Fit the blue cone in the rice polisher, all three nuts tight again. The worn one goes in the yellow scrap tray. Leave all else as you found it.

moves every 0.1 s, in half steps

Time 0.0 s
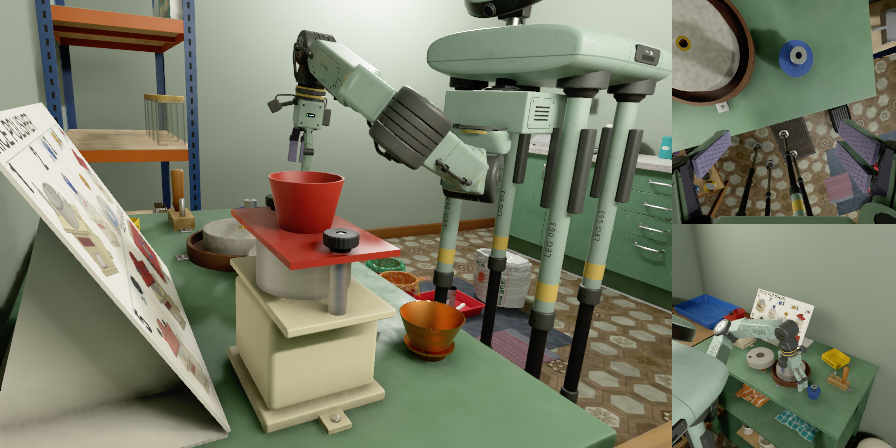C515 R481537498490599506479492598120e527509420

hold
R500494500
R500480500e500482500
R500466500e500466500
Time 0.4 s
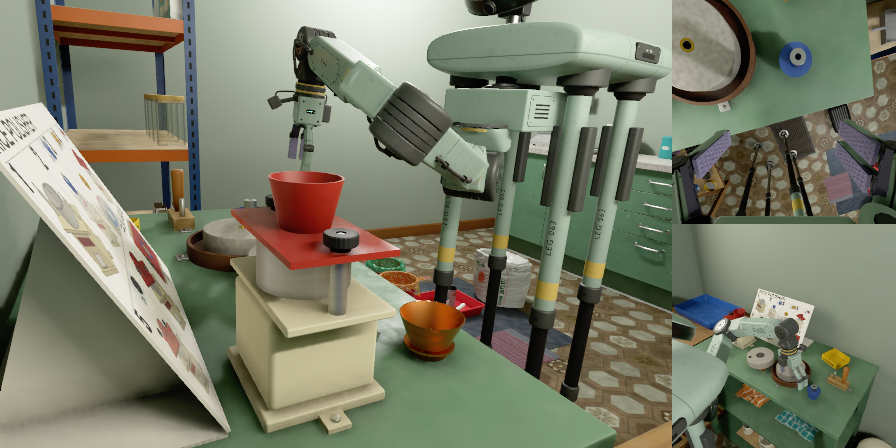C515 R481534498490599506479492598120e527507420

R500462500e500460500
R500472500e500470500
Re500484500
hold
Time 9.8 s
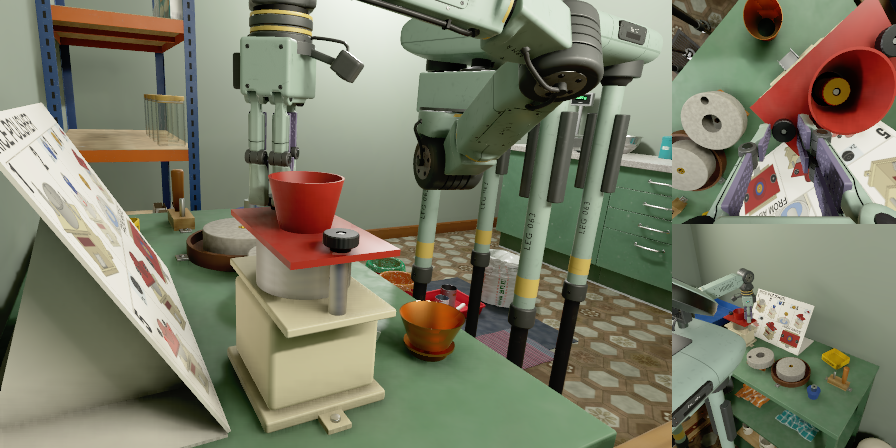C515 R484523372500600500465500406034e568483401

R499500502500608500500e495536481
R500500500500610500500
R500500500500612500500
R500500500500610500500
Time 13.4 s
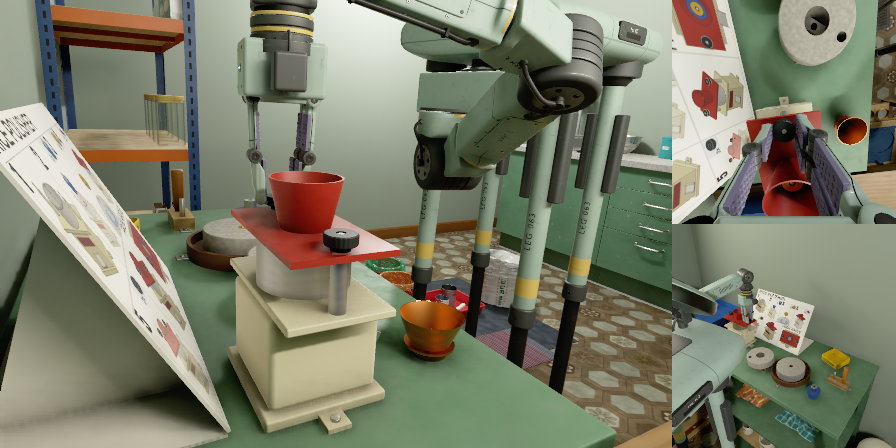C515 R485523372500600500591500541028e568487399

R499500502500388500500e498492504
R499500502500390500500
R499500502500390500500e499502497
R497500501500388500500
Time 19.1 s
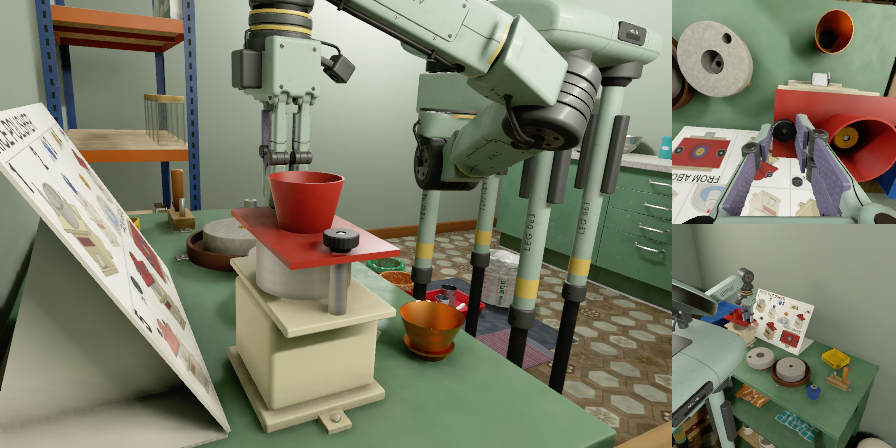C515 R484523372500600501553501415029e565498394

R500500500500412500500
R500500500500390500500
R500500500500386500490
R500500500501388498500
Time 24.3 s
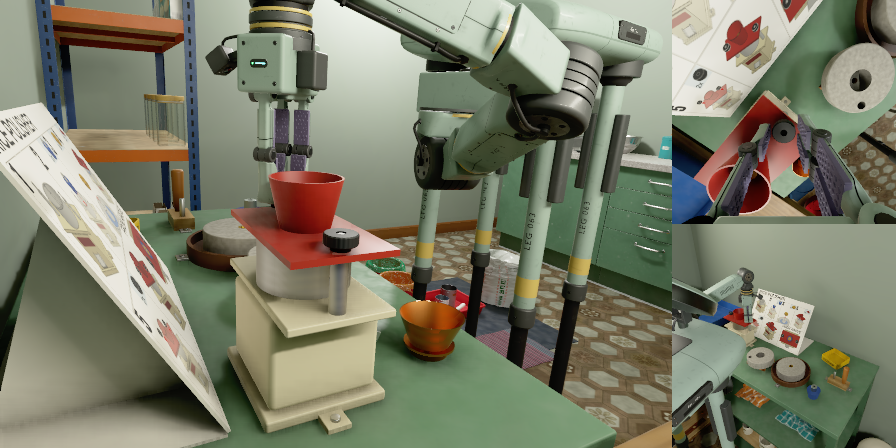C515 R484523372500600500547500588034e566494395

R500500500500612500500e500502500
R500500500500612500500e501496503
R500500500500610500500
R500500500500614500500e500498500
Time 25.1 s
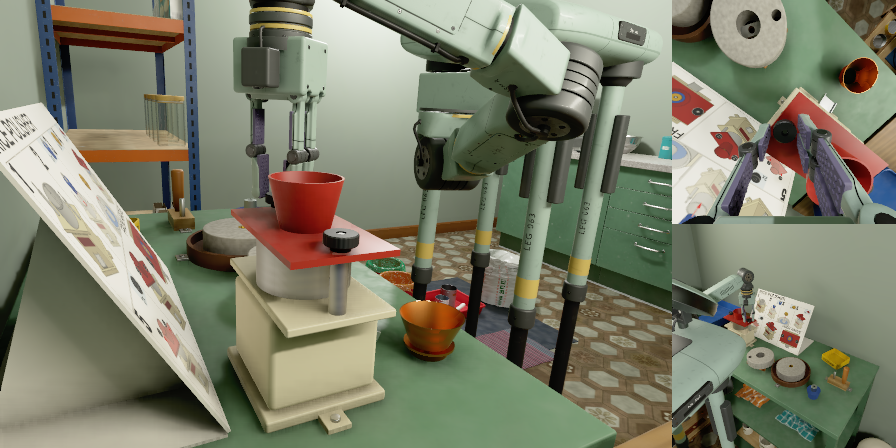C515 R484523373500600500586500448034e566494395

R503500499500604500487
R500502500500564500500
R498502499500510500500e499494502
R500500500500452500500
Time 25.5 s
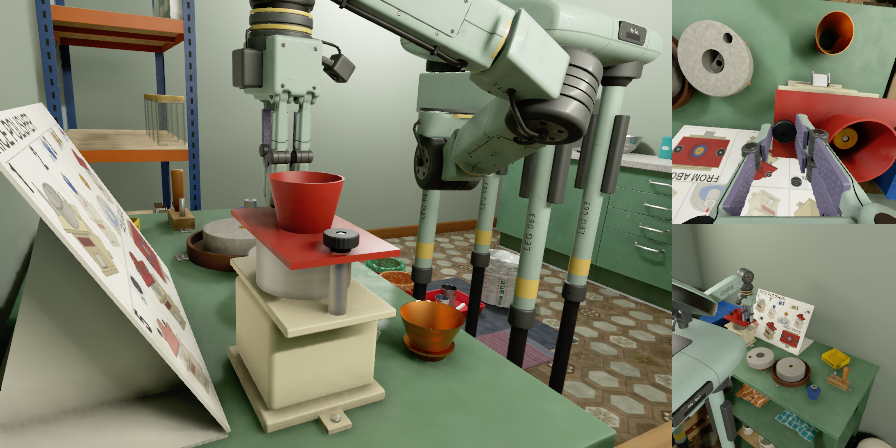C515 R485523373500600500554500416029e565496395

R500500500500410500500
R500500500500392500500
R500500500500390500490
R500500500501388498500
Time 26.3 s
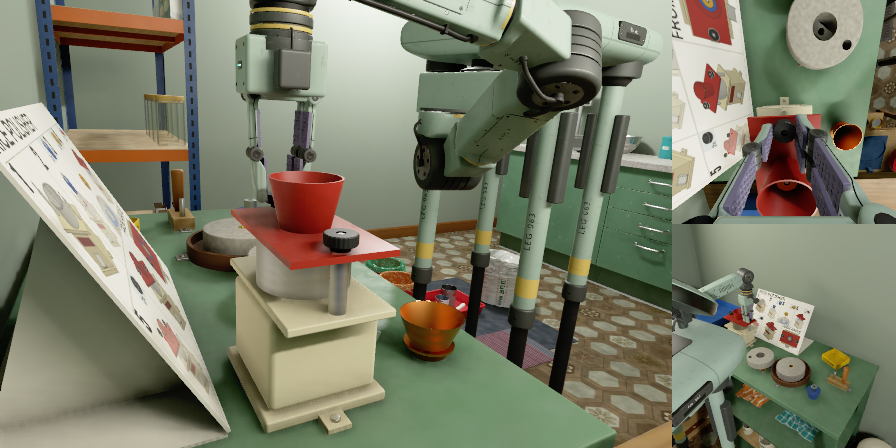C515 R484523372500600500587500550028e568485399

R500500500500386500500e500500500
R500500500500388500500e498500499
R500500500500388500500e499504497
R500500500500386500500e499502497
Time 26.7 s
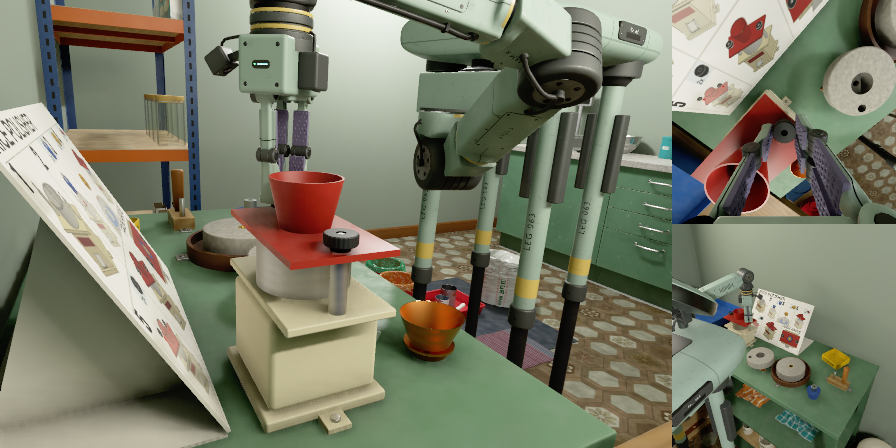C515 R485523372500600500524500597028e568485400

R500500500500386500500e499496502
R499500502500388500500e500500500
R499500502500386500500e499498502
R499500502502386501500e499504497
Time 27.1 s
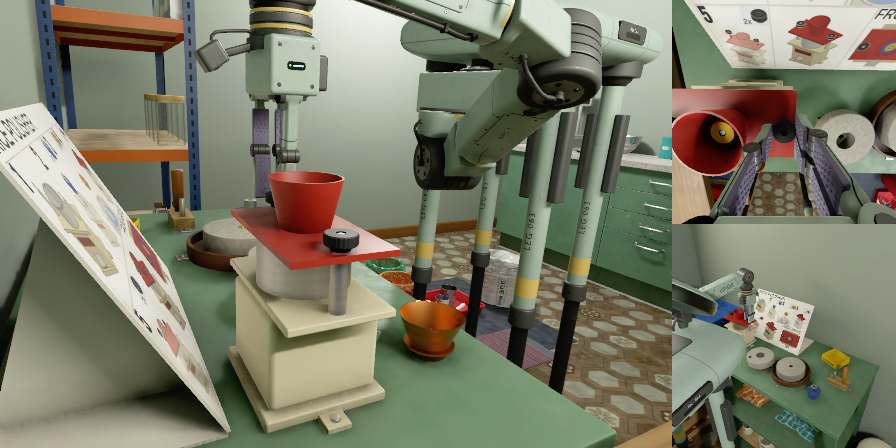C515 R485523372500600500445500584028e568485400

R499500502500386500500
R499500502500386500500e498502499
R500500500500390500500
R498500499500386500500e498508495
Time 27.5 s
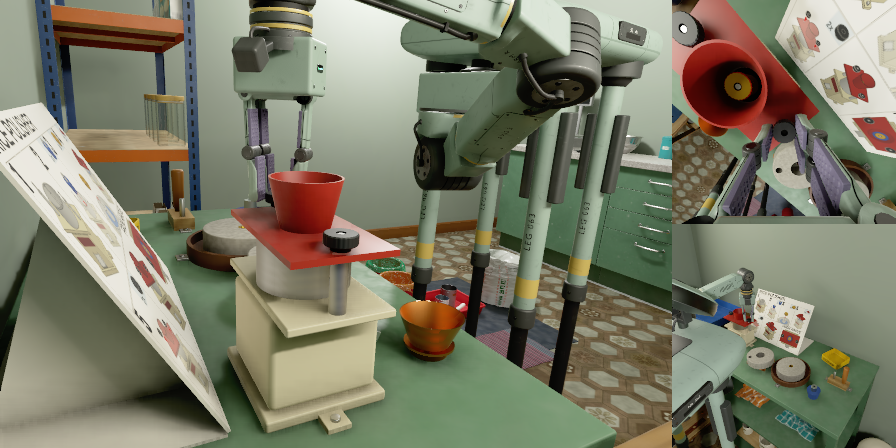C515 R485523372501600500401501517028e567484400

R497500501499388502500
R497500501500386500500e501504498
R498500499500388500500e500502500
R498500499499386502500e501506498
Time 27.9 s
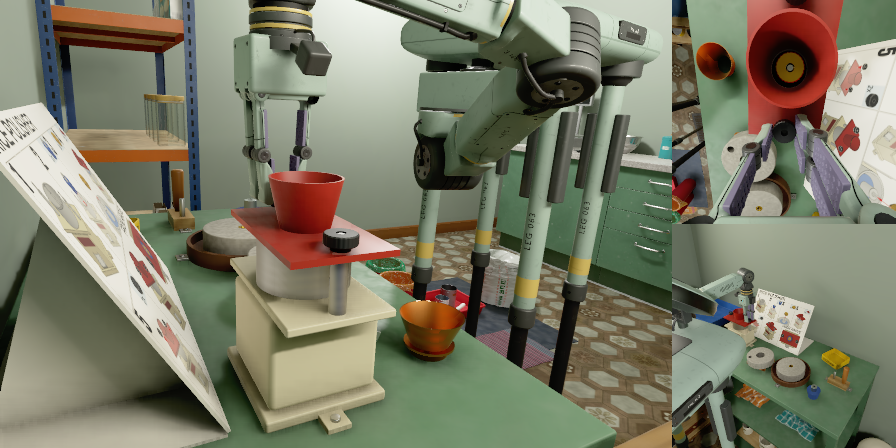C515 R485523372501600500420501440028e567485400

R498500499500388500500e500502500
R498500499500388500500
R498500499499394502500
R498500499500430500500
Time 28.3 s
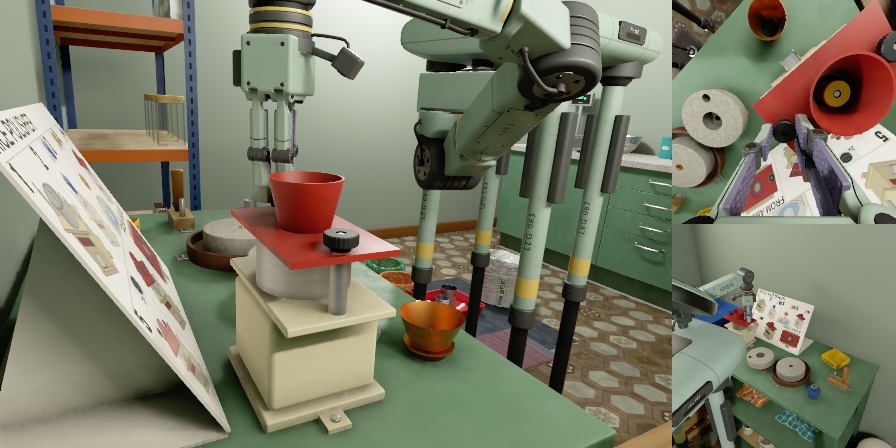C515 R485523373500600500486500401028e568482401

R498500499500472500500
hold
hold
R498500499500504500510
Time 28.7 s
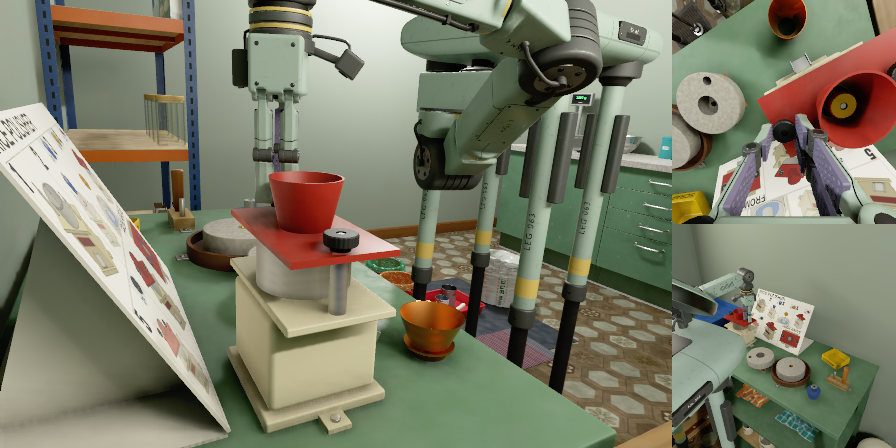C515 R485523373500600501499501400028e567481402

R498500499500516500506
R498500499499552502500
R500498500500590500500
R502498501500610500500e498536480
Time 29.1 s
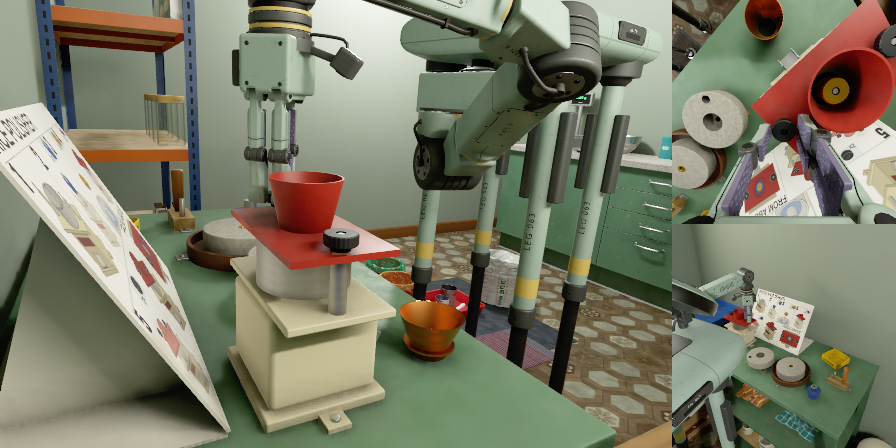C515 R484522372500600500465500406034e567484400

R499500502500614500500
R500502500500612500500
R500500500500610500500
R500500500500612500500
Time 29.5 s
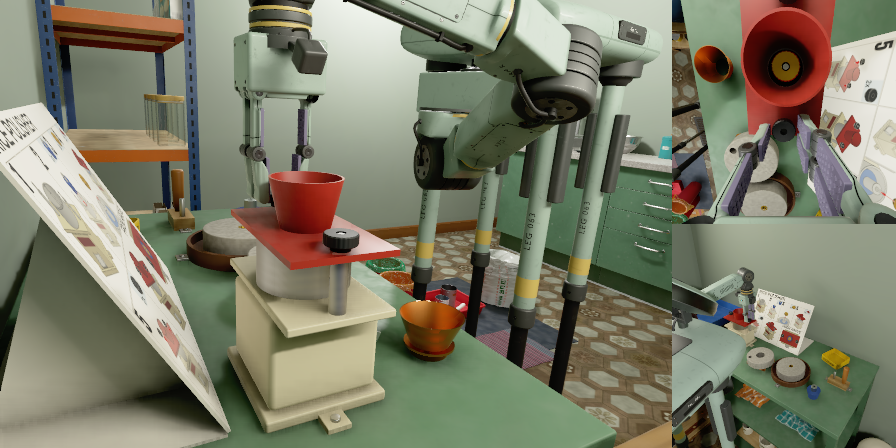C515 R484522373500600500408500462034e566491397

R500500500500612500500
R500500500498614499500e498514495
R500500500500612500500e500502500
R500500500500612500500
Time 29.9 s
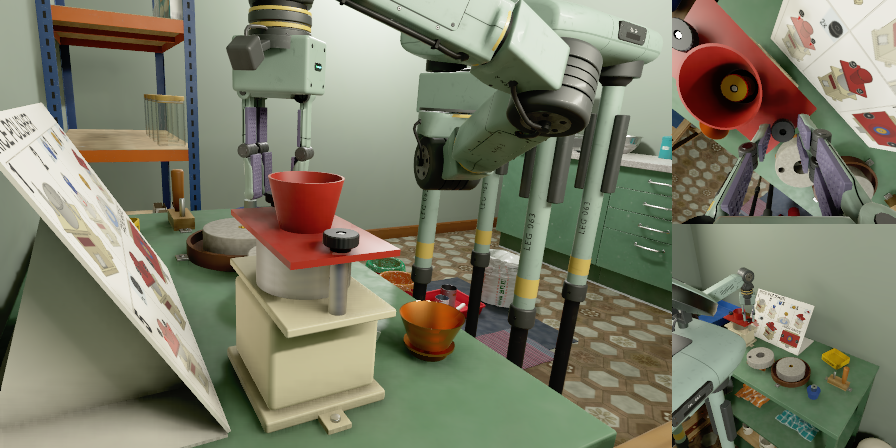C515 R484522373500600500409500541034e566494395

R500500500500612500500e502498501
R500502500500612500500
R500500500500612500500e500500500
R500500500500612500500e503494503
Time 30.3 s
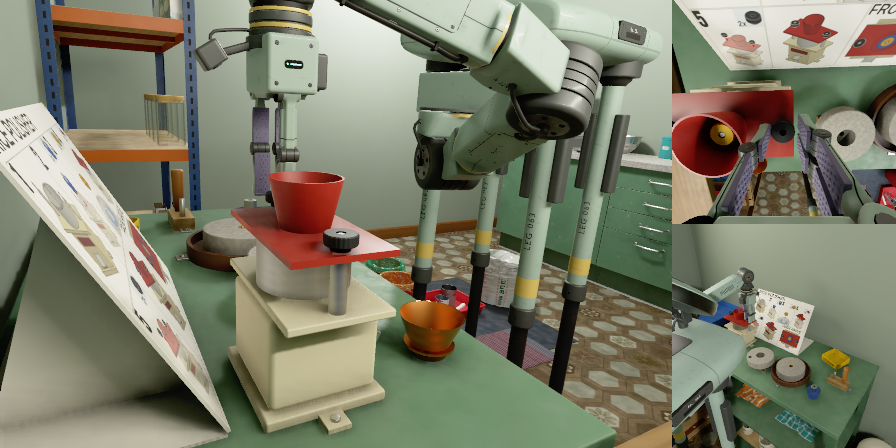C515 R484523373500600500467500595034e565495395

R500500500500612500500
R500500500500612500500e502500501
R501500498500612500500e502496501
R501500498500612500500
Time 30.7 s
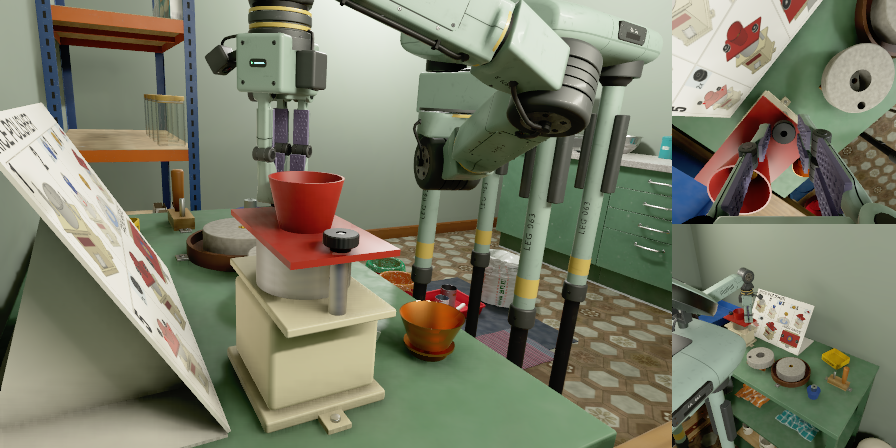C515 R484522373500600500547500588034e566494395

R500500500500612500500e502498501
R500502500500614500500
R502498501500612500500e500502500
R500500500500610500500e501494503
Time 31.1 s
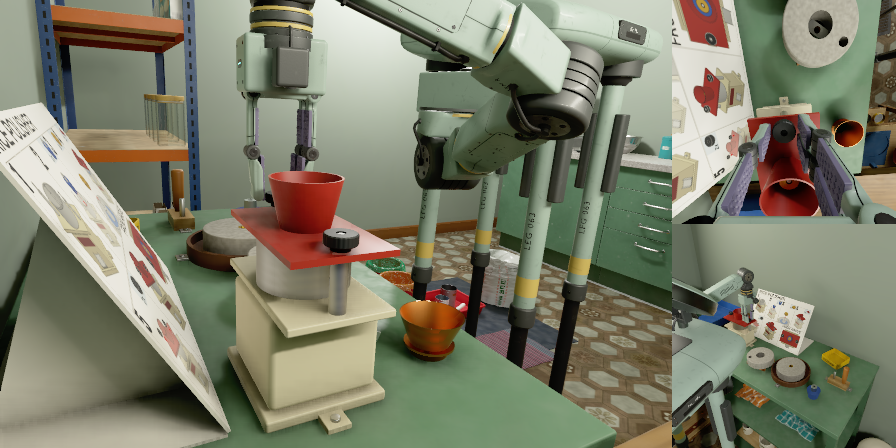C515 R485522373500600500596500527034e566495395

R498500499500612500500
R500500500500614500500e500500500
R500502500500614500500e499496502
R500500500500614500500
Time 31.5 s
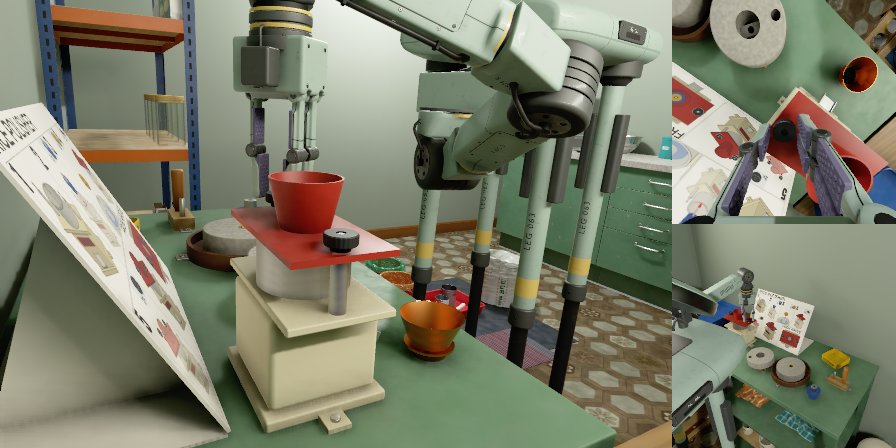C515 R484523372500600500585500448034e566494395

R500500500500604500487
R500502500500564500500
R500502500500512500500
R500500500500454500500
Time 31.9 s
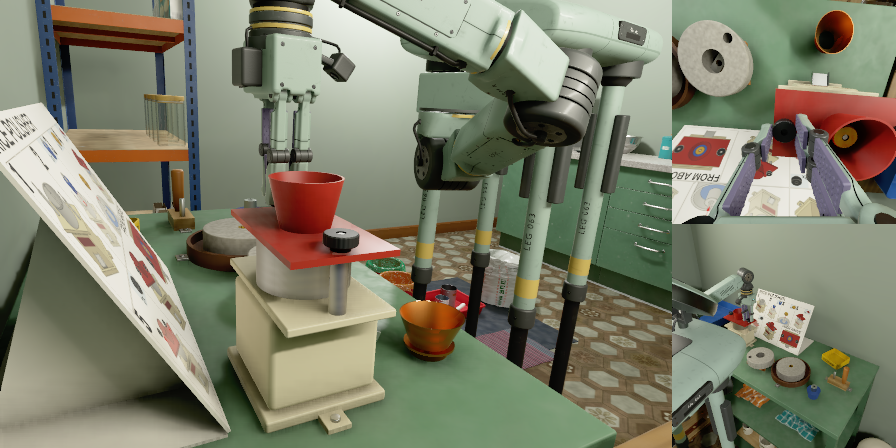C515 R484523372500600500553500415029e565497394

R500500500500412500500
R500500500501390498500
R500500500501388498490e507468514
R502500501500390500500
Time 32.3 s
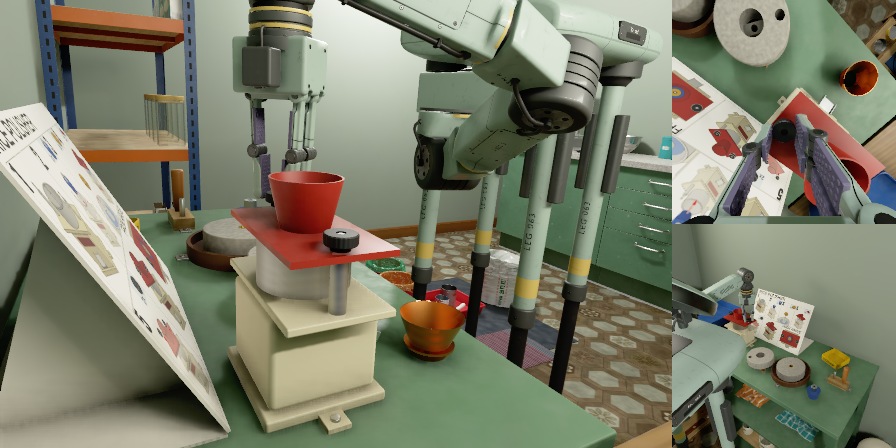C515 R484523372500600501596500471028e566492396

R502500501498388499500
R499500502501388498500
R499500502500386500500
R499500502500388500500e501488507
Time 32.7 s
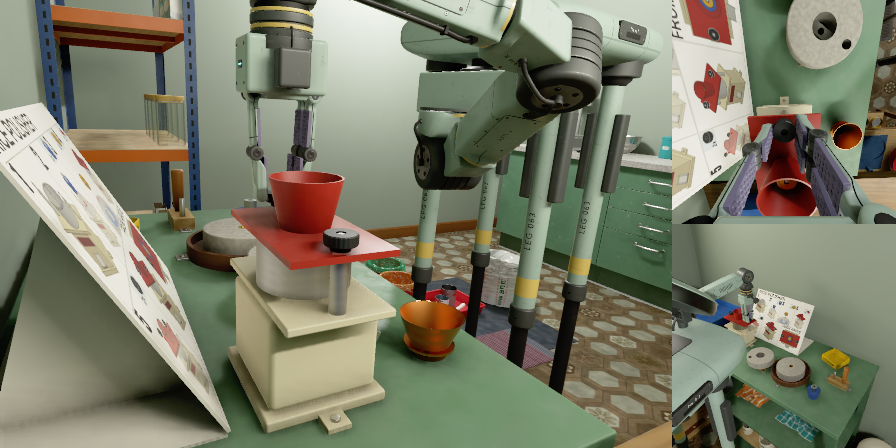C515 R485523372500600500587500549028e568486399

R499500502500390500500
R499500502500388500500e499498502
R499500502500390500500e498500499
R499500502502390501500e499504497
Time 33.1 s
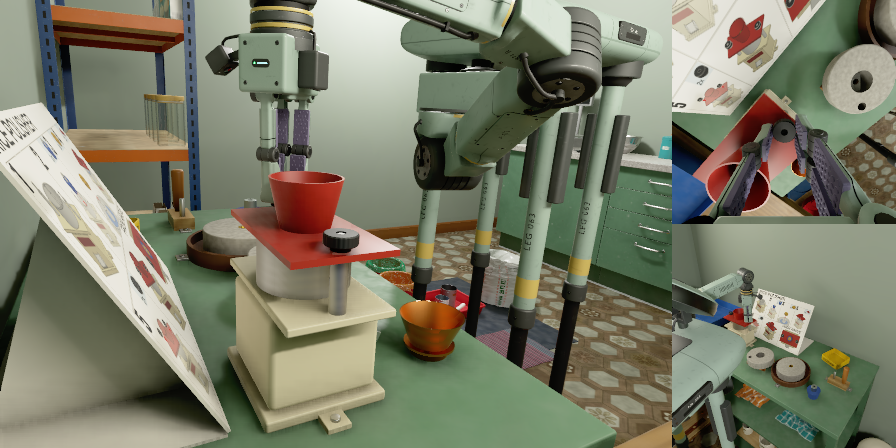C515 R485523372500600500526500597028e568485400

R497500501502386501500e499504497
R497500501500386500500e499498502
R497500501500386500500e500500500
R497500501500388500500e500500500
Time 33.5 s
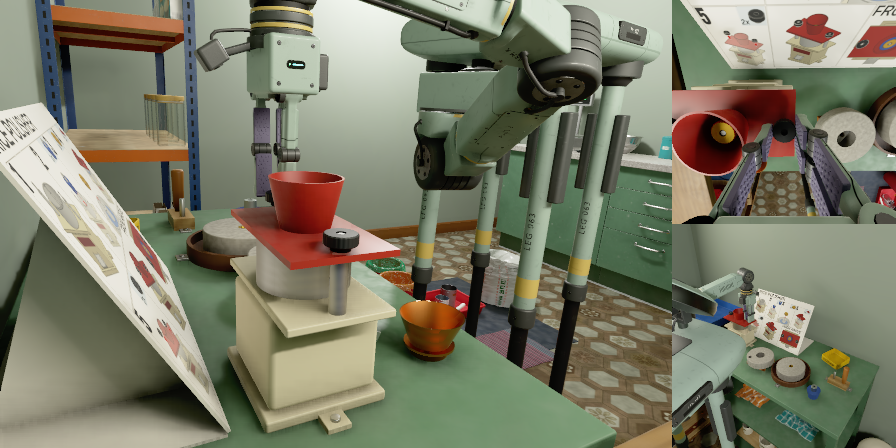C515 R485523372500600500447500585028e568484400

R498500499500386500500e499506497
R498500499499386502500e500502500
R498500499499390502500e499504497
R498500499500388500500
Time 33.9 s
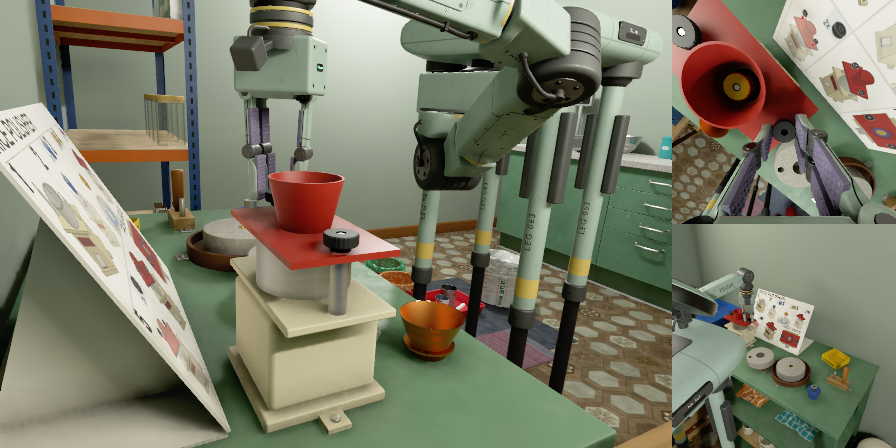C515 R485522373500600500402500520028e567485400

R498500499500388500500e499502497
R498500499499386502500e500500500
R498500499500396500500e500510496
R500496500500432500500
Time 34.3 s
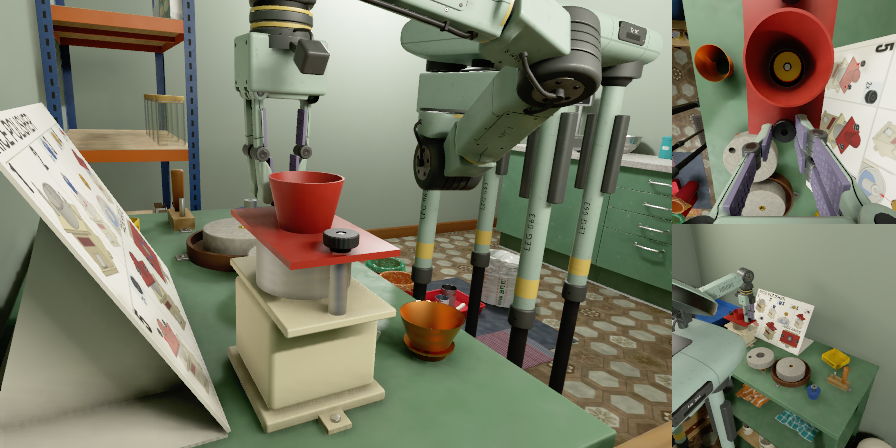C515 R485522373500600500417500444028e567485400

R500494500e497506497
R500494500
R500498500500500500500
hold
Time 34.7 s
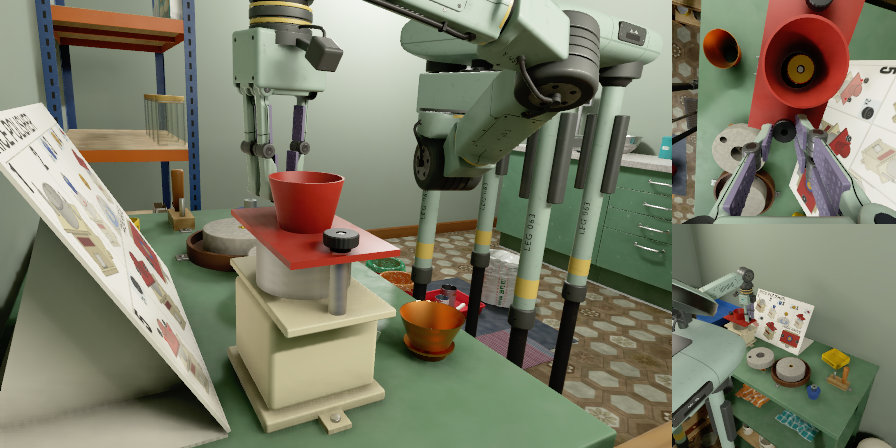C515 R484522372500600500424500435028e567486399

hold
R500484500
R498472504500504500500
R493478517500512500500
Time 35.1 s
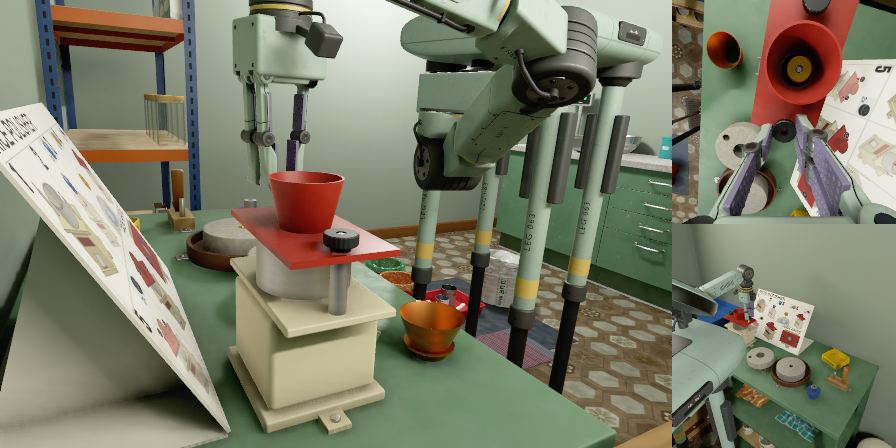C515 R484518373500600500423500436028e566485400

R488496528500522500500
R481512533500538500500
R475520533500554500500
R471530531500562500500
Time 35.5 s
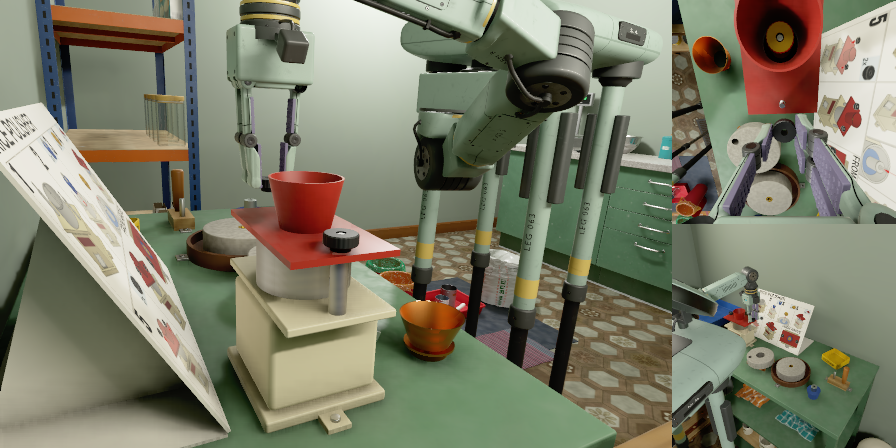C515 R480521380500600500407500463028e565486399

R470536529500568500500
R471542522500570500500
R472546519500570500500
R476552516500568500500
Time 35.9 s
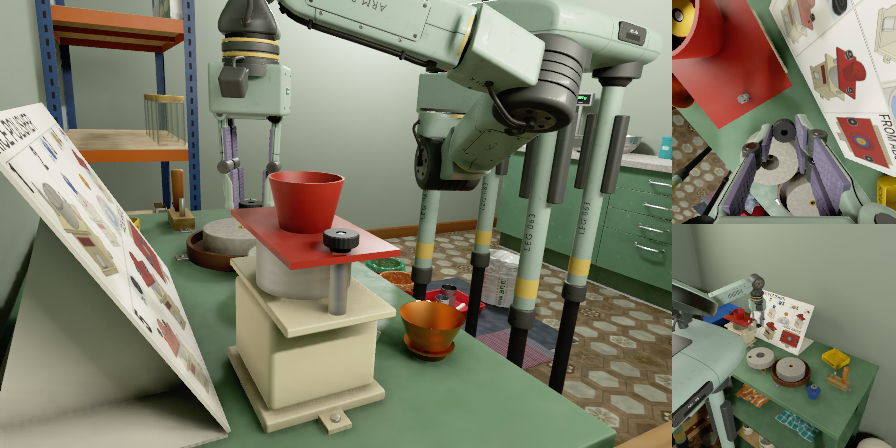C515 R474530385500600500401500513028e561493395

R481554514502568501500
R487556510502568501500
R489560506499570502500e498532488
R491560505499570502500e503520493
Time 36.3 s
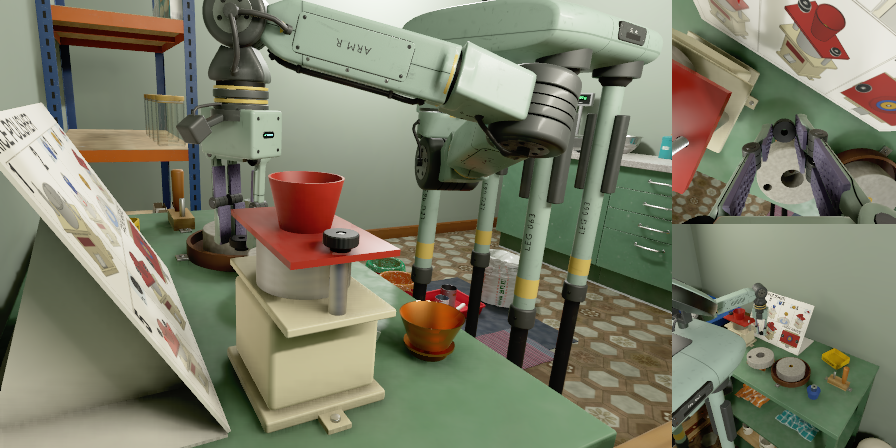C515 R471542386500600500419500559028e559501392

R494558504500568500500e503524493
R496564505500570500500
R495564502500566500500
R497564501500554500500
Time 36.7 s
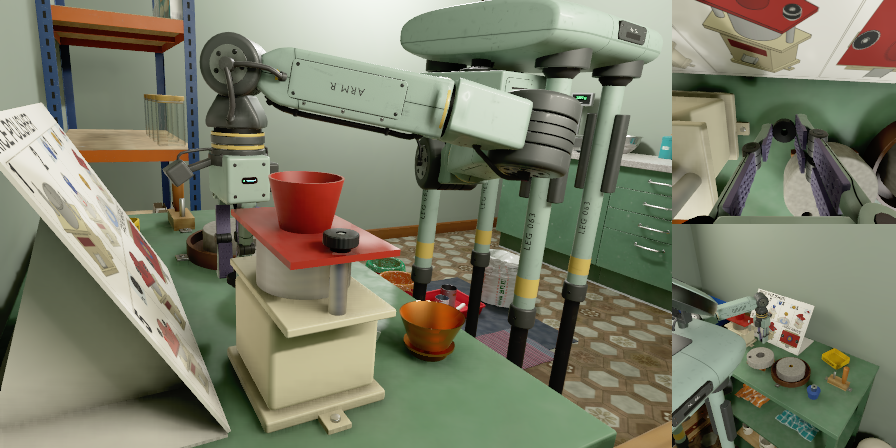C515 R470555387500600500456500590028e559508390

R499560502500540500500
R500548500499522502500
R500534500
R500520500
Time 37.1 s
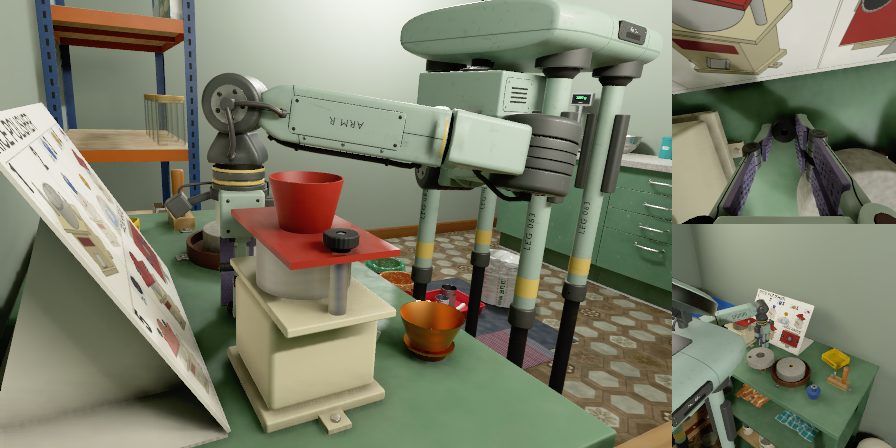C515 R470565387500600500469500595028e560514389

R500512500500500500510
hold
R500502500
hold
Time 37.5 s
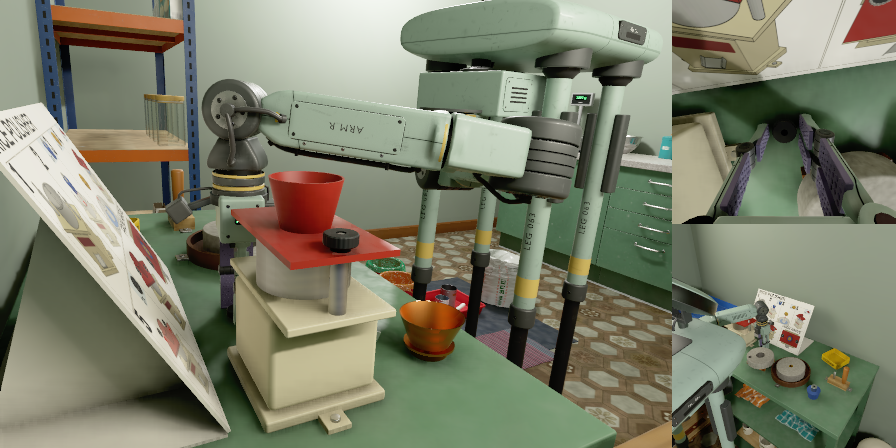C515 R470566387500600500469500595038e560515389

hold
hold
R500480500
R500458500500502500500
R501430498500510500500
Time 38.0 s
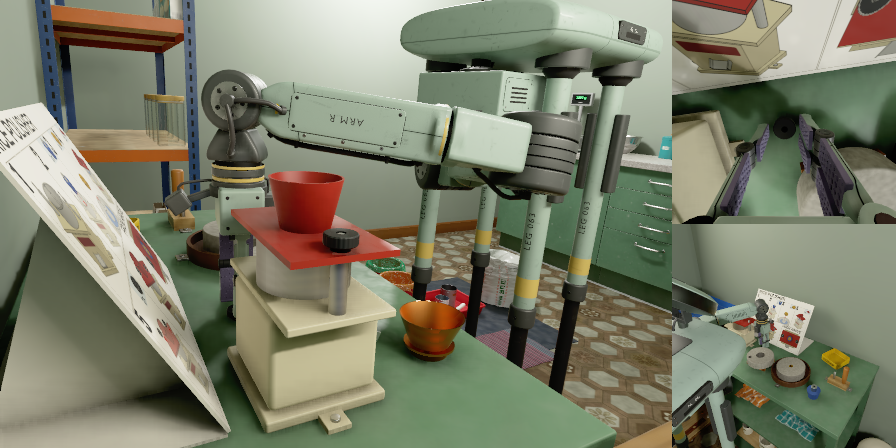C515 R470561387499600500469500595038e560513389

R501414498501520498500e491446511
R501400494500528500500e490428518
R499396491500534500500
R499392482500536500500
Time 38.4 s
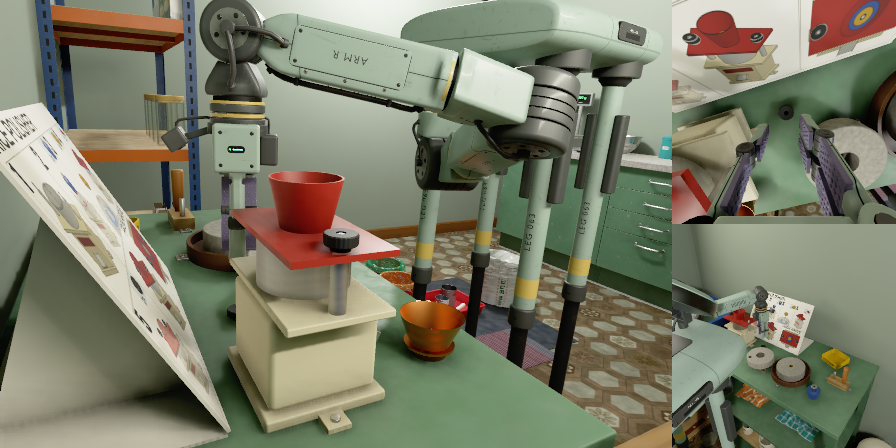C515 R470542386500600500487500599038e559500392

R499394476500536500500
R500400465500534500500
R501404452500532500500
R509418439499530497500
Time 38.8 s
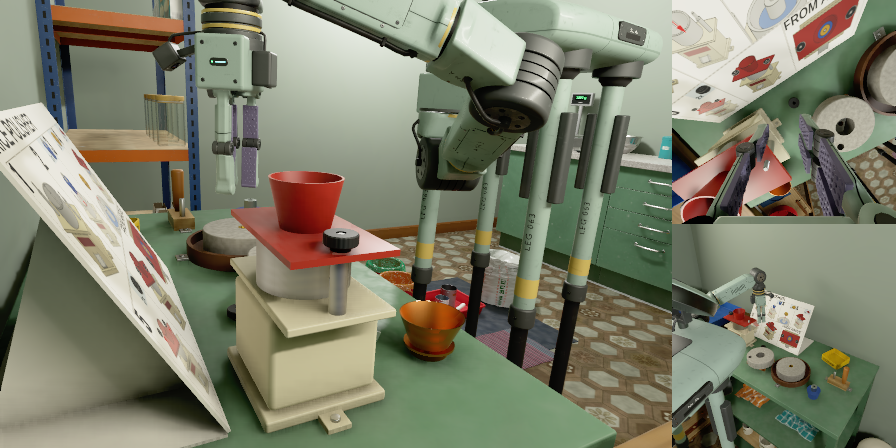C515 R470520379499600501512500599038e553492396

R521432426498528499500
R537448418498526499500
R552466414498524499500e503482508
R564482412498522499500e513484505
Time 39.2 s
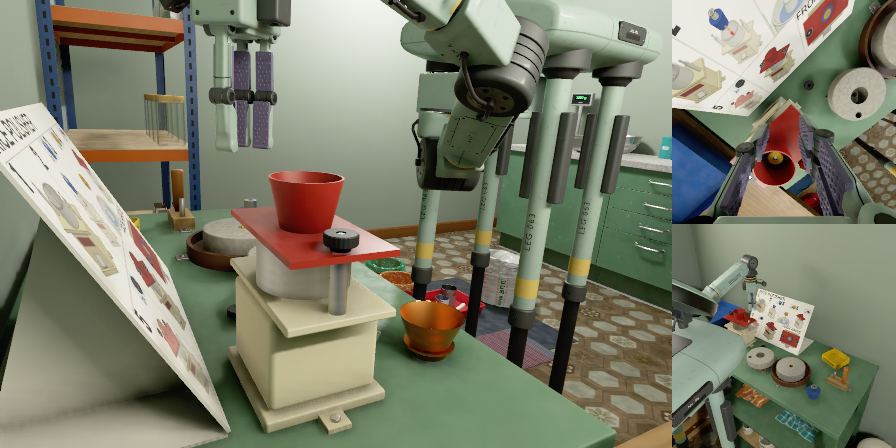C515 R477508363500600501532500595038e550488398

R570492412498520499500e518488503
R573500416498518499500e519496502
R572502422498514499500e515498500
R564506436498508499500
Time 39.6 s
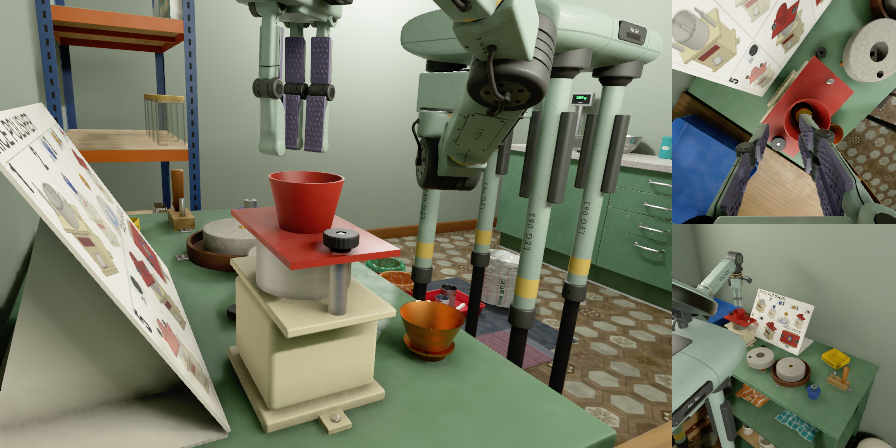C515 R491507346500600501544500590038e553486398

R555512452498504499500
R540528473498502499500
R529542488
R516554498500502500500
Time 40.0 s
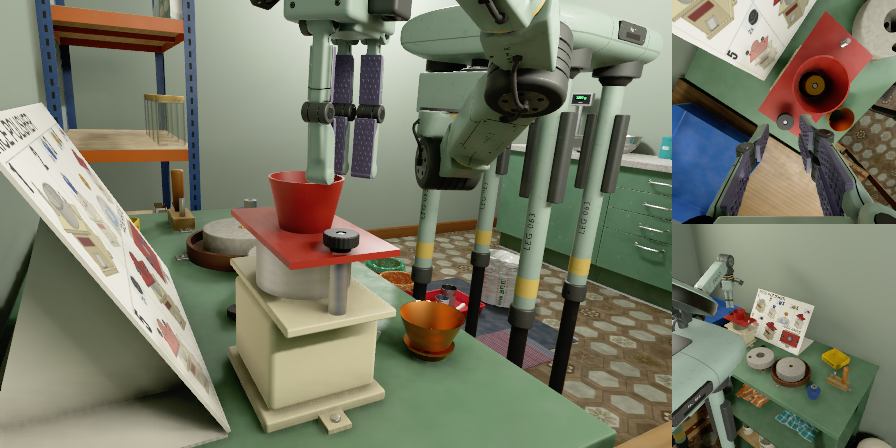C515 R501512339500600500546500589038e559489397

R509560499
R502550501
R500532500
R500520500
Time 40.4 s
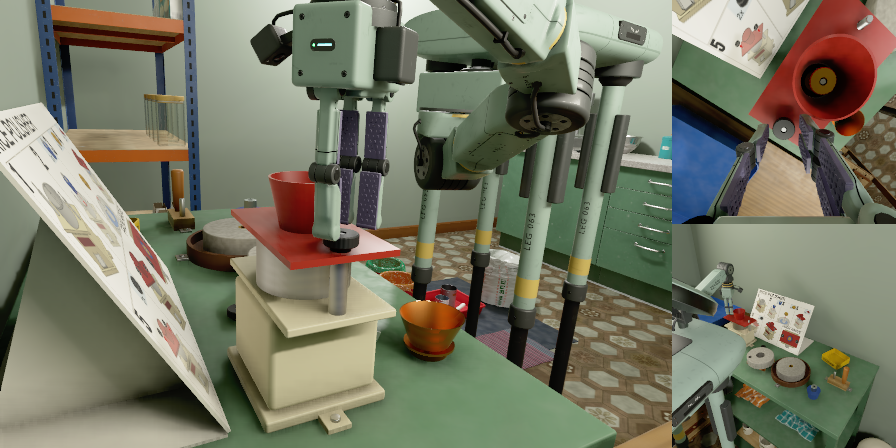C515 R502522339500600500547500588038e565494395

R500512500
R500506500
hold
hold
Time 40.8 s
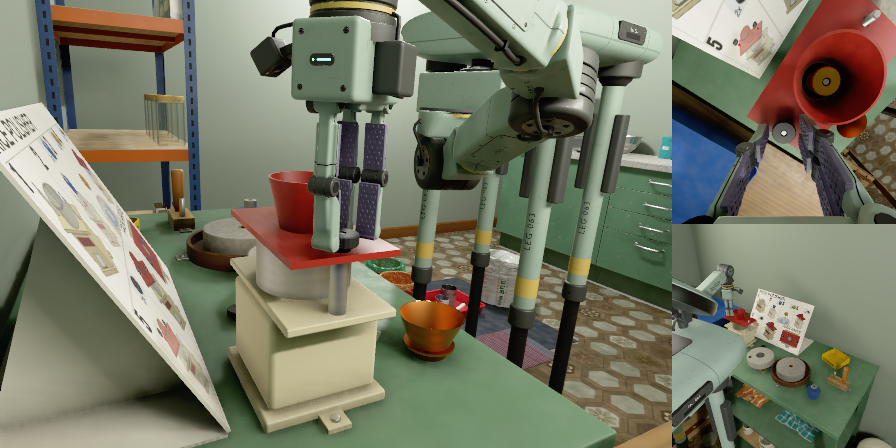C515 R502524339500600500547500588038e565495395

hold
R500500500500496500482
R500500500500492500500
R500500500500486500500
R500500500500474500500
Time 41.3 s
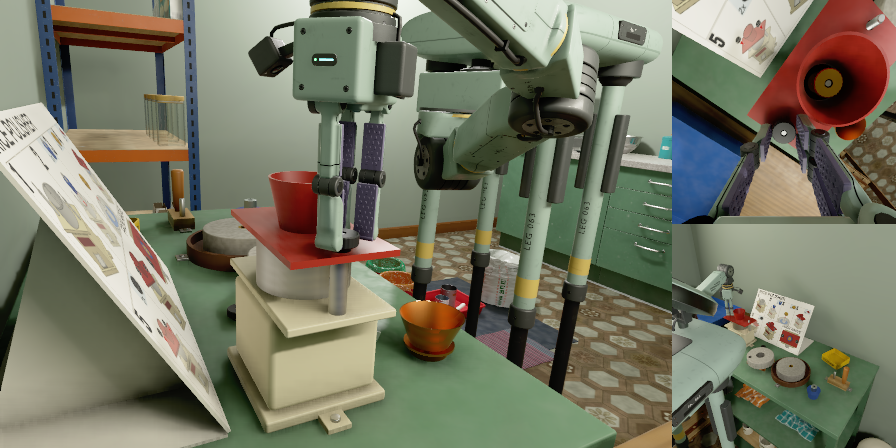C515 R501524339500600500542500591029e565495395

R500498500500442500500
R500498500500412500500
R500498500500396500500
R500498500500394500500
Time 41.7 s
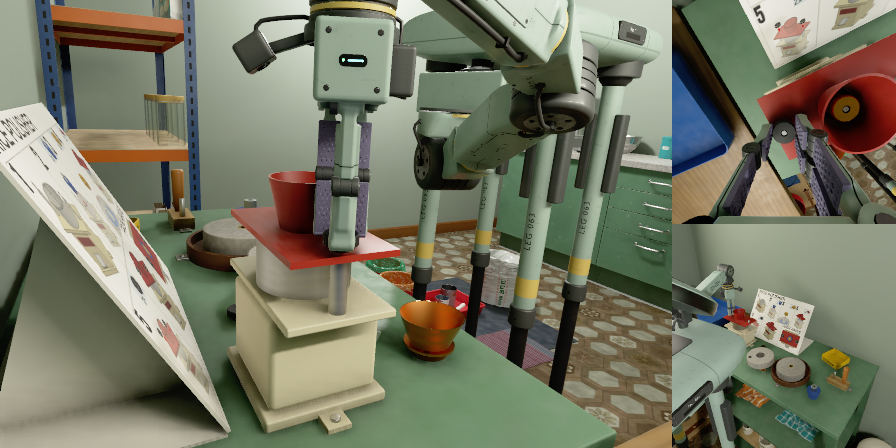C515 R502524339500600500488500599028e565493395

R499498502500394500500
R499498502500394500500
R499498502500394500500
R499498502500394500500
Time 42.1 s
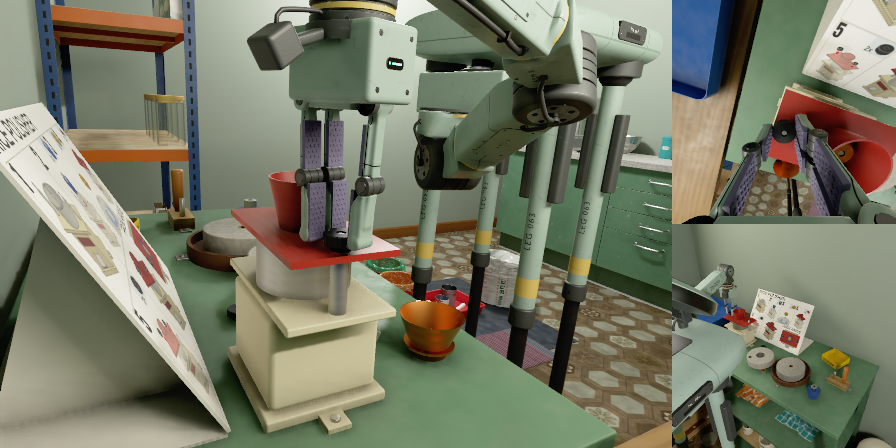C515 R502524339500600500422500562028e566491396

R499498502500394500500
R499498502500392500500
R499498502500394500500
R499498502500394500500
